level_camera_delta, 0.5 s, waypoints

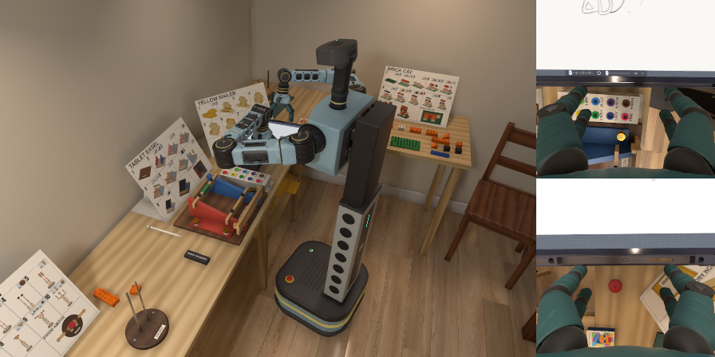R 78 1034 1754, -6 97 -23, -96 1 29, 100, tips 19 -58 131, 19 58 131, -19 58 131, -19 -58 131. L -4 1035 1483, 7 97 22, 96 0 -29, 100, tips 18 58 131, 19 -58 131, -19 -58 131, -19 58 131. Base. Camera 1212, 1 64 77, 100 -1 0

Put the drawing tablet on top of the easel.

R497499489498499501485t505503501i500494501m500500500 L503497509503500499503t506500499i500498499m500500500r500500500 B497519510
